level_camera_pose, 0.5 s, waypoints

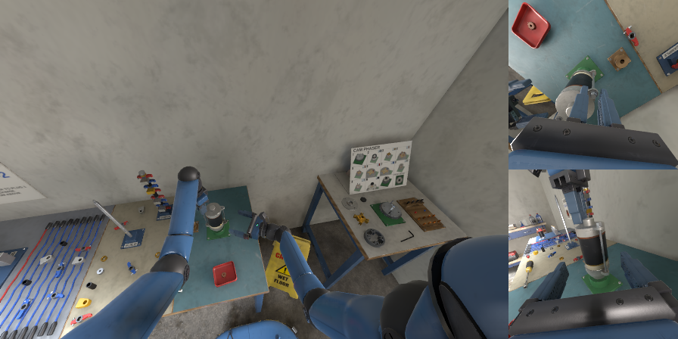R -85 781 439, -94 9 33, 33 0 95, 94. L -243 719 468, 0 100 0, -76 0 65, 21. Base. Camera 939, 0 70 71, 100 0 0
R479695360406509533533500595094 L439680367500600500424500565021 B500500500

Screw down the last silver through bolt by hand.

L439680367500600500410500457021
